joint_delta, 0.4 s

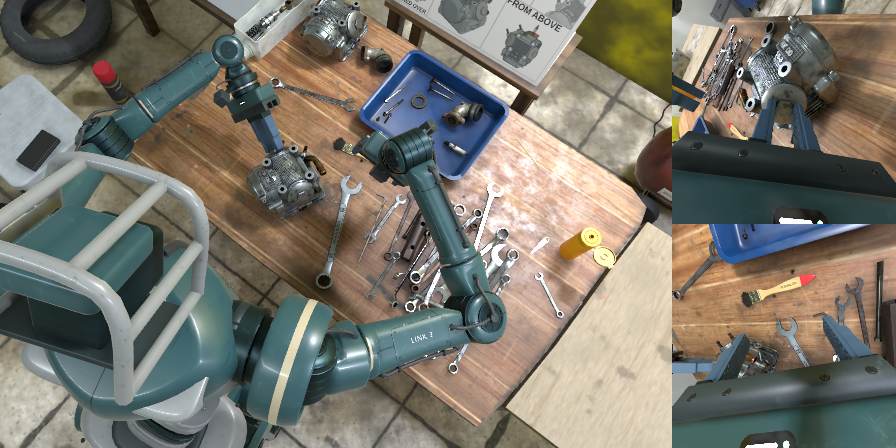R joints 54 54 -46 109 76 -89 -119, 480 -229 117, 23 26 -94, -24 -92 -31, 96. L joints 62 13 -55 57 109 -100 32, 467 -2 88, -56 -62 -55, -9 70 -71, 22. Torso joints 225. Base. Camera 18 -276 1098, 30 8 -95, 31 -95 2

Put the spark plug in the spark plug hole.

R570430487242454418715500 L502498499495501497510488 B500500500
